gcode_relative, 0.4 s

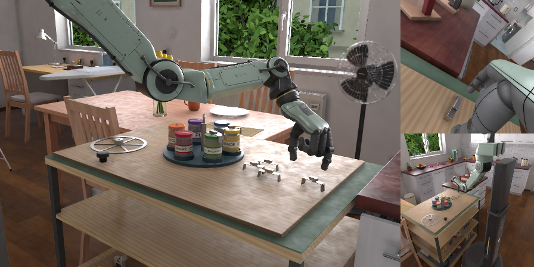R 667 -335 91, 0 1 -100, -5 -100 -1, 51, tips 19 9 149, 19 104 150, 8 53 90, -13 48 80. Base. Camera -305 -811 457, 71 65 -27, 67 -74 1

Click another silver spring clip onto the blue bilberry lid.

G91 G1 X1.7 Y-15.4 Z-9.3 A-0.2 B0.1 C-4.0 S50.8
